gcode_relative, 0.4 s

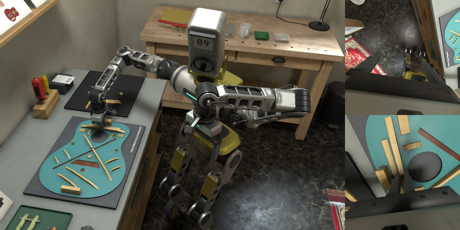R 330 -415 43, -7 -4 -100, 78 62 -8, 11. L 341 266 425, 0 0 -100, 0 -100 0, 110. Base. Camera 930 755 1181, -53 -56 -64, -75 67 3

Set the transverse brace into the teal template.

T1 G91 G1 X-2.9 Y-0.1 Z-2.6 A2.0 B-3.0 C-0.4 S0.0
